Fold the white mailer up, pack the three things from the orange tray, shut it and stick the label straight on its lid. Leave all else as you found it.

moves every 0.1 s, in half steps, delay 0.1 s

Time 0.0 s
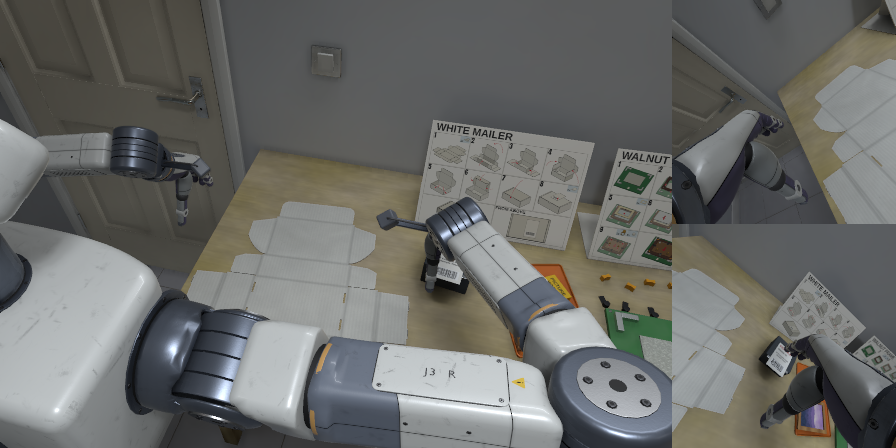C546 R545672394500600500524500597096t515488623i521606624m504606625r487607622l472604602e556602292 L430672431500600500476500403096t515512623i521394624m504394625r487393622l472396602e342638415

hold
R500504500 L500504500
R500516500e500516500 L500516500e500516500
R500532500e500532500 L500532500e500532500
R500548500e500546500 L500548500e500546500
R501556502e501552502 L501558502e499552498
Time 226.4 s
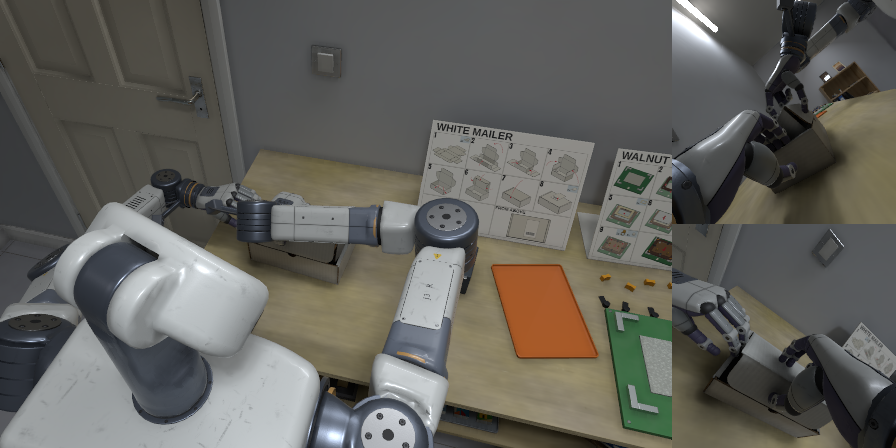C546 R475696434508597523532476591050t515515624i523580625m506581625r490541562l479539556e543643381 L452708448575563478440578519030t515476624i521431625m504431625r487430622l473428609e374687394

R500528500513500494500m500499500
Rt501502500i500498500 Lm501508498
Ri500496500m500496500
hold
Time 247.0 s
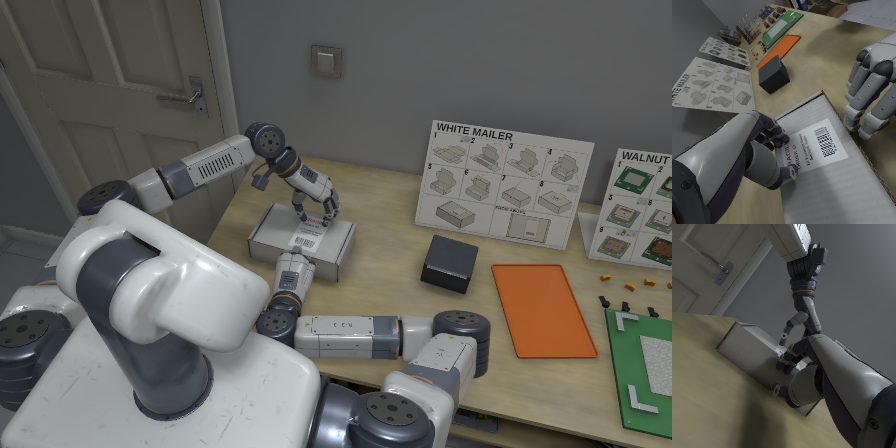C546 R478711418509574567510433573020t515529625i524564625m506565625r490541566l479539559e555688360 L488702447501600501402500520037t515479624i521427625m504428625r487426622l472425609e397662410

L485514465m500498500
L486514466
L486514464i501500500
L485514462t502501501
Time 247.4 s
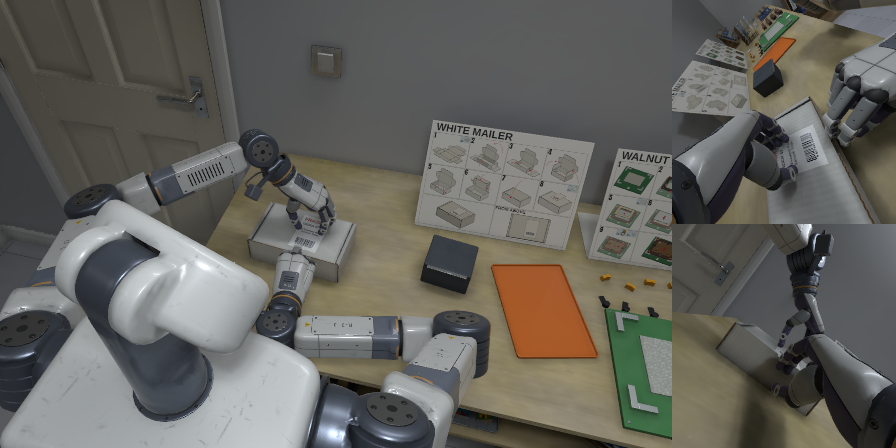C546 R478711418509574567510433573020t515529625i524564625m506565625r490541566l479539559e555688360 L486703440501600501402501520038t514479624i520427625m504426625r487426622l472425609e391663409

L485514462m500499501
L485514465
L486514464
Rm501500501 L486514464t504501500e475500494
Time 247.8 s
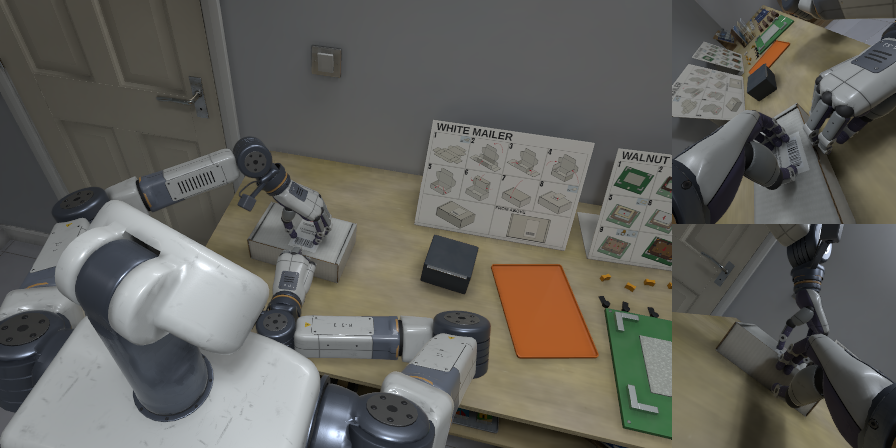C546 R478711418509574567510433573020t515529625i524564625m506565625r490541566l479539559e555688360 L483703434500600501402500520038t513479624i521427625m504426625r487426622l472425609e386664408

L488514470i500499500
L491514482t505501500
R497500495t500490500i500511501m500511500 L496502493t503504500i500496500m500496501r500497500l500496500
R489502483498498501500t500487499i500513500m500515499 L498478497t502504500i500496500m500495501
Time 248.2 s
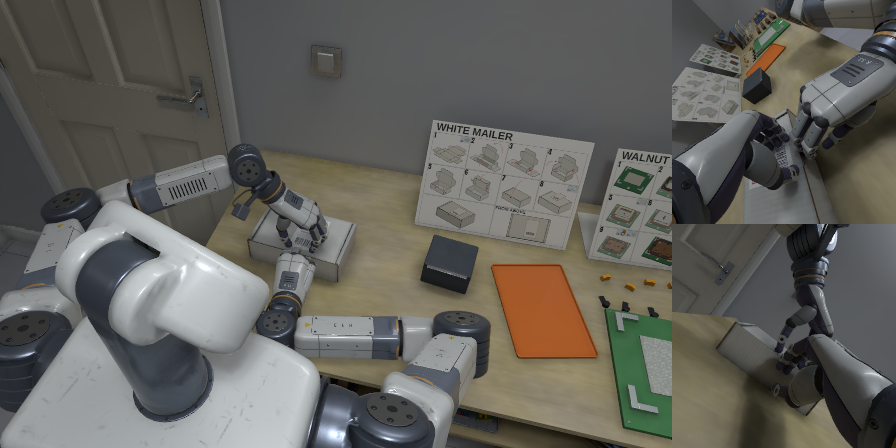C546 R478711418509574567510433573020t515529625i524564625m507565626r490541566l479539559e555688360 L482703429501600501402500520038t516480624i521427625m504427625r487426622l472425609e383663407

R482502471497496499500 L483458504498498501500t499509500i500491500m500489501r500492500l501494500
R479500466497494499500m500504500 L453450516498490497500t498506500i500494500m500493500l500495500
R477500465497494499500t500498500 L425458527498482494500t497504500m500497499l500496500
R479502466497494502500e489506502 L407464533498478494500l500497500
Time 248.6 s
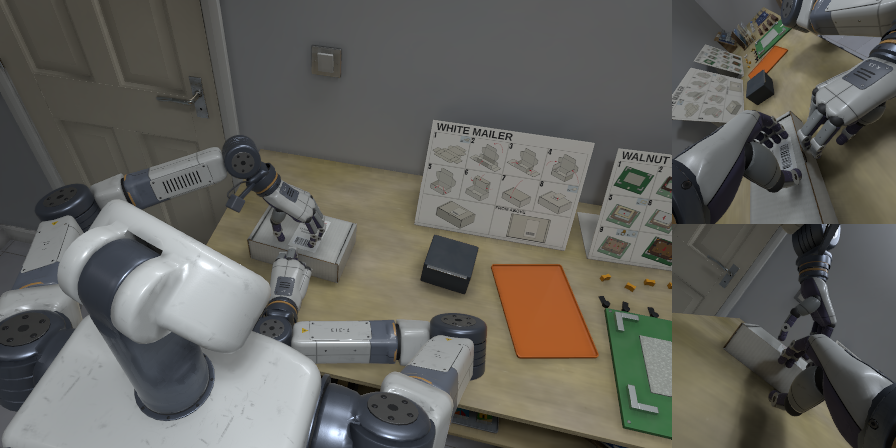C546 R476711413508575566508434574046t515517624i524576625m507579625r490541566l479539559e553690360 L478697430501600500402501518054t517487624i521419625m504417626r487419622l473418609e380661407

R479502466 L404466532498478494500t499500500
R481502467497496499500 L404466532500478496500e420480463
R483502470497496499500 L404466532500478493500
L403466533500478493500
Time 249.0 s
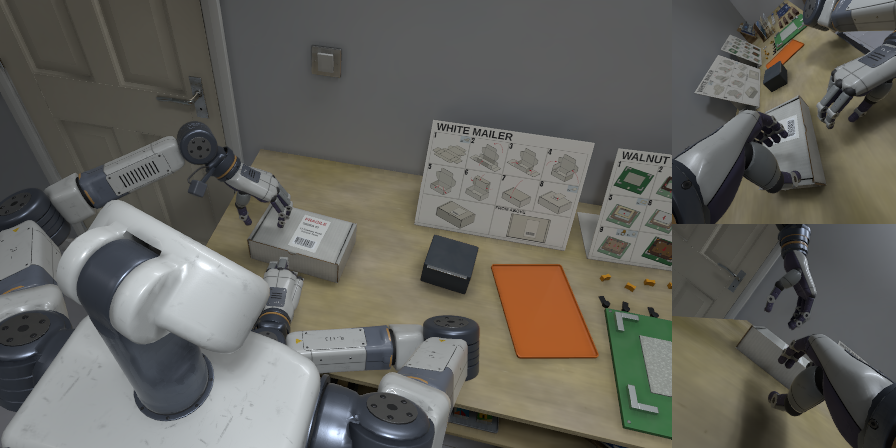C546 R471711407505576565506435576046t515516624i524577625m507577626r490541566l479539559e551692360 L460690436505600500400505503055t515488624i521418625m504418625r487418622l473415609e364658401

R497500495 L420472527500482496500
L456484516
L489496505
hold
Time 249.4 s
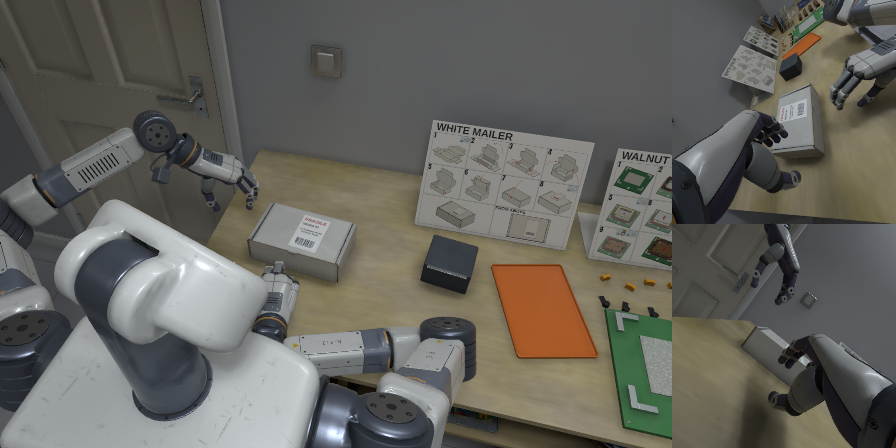C546 R470711404504576564505435576046t515516624i524577625m507577626r490541566l479539559e550692360 L445684441509600501401509491055t515488624i521418625m504418625r487418622l473415609e353656394

hold
hold
hold
hold
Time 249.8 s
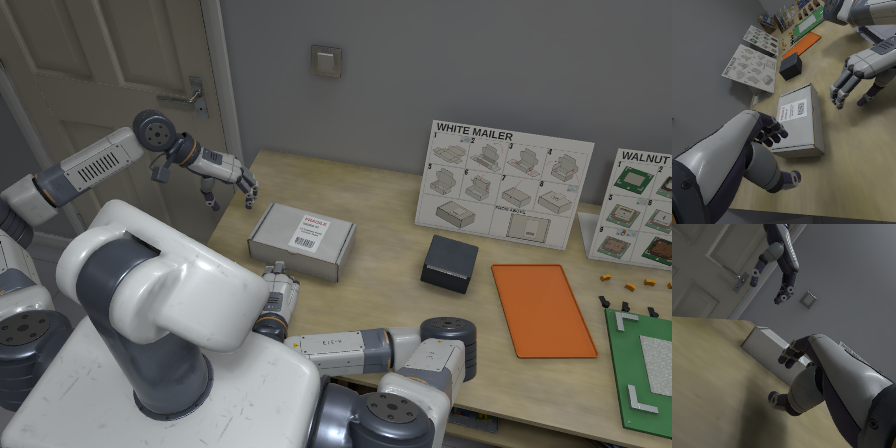C546 R470711404504576564506436576046t515516624i524577625m507577626r490541566l479539559e550692360 L445684441508600501401508491055t515488624i521418625m504418625r487418622l473415609e353656394

hold
hold
hold
hold
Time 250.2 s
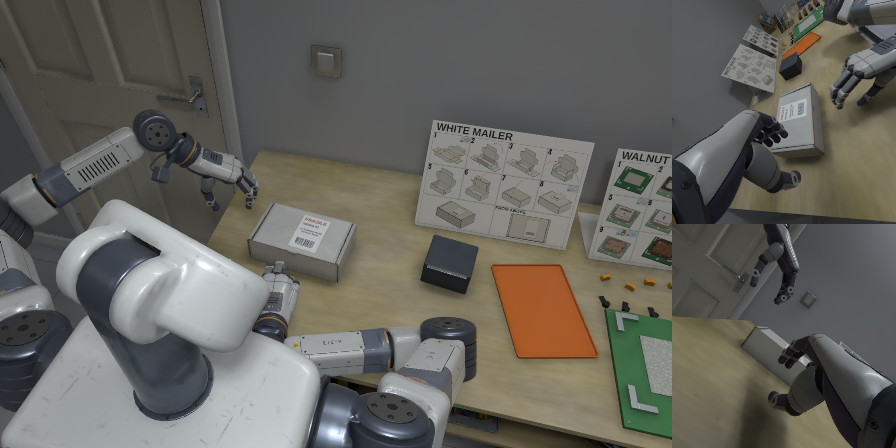C546 R470711404504576564506436576046t515516624i524577625m507577626r490541566l479539559e550692360 L445684441508600501401508491055t515488624i521418625m504418625r487418622l473415609e353656394

hold
hold
hold
hold
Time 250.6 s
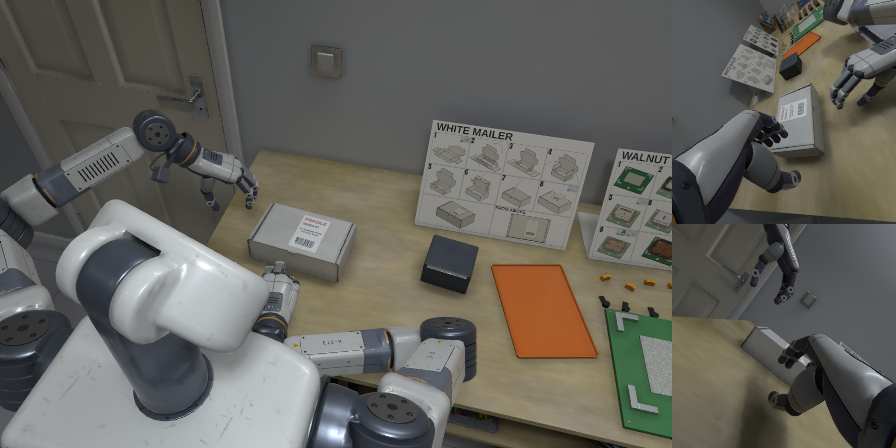C546 R470711404504576564506436576046t515516624i524577625m507577626r490541566l479539559e550692360 L445684441508600501401508491055t515488624i521418625m504418625r487418622l473415609e353656394

done
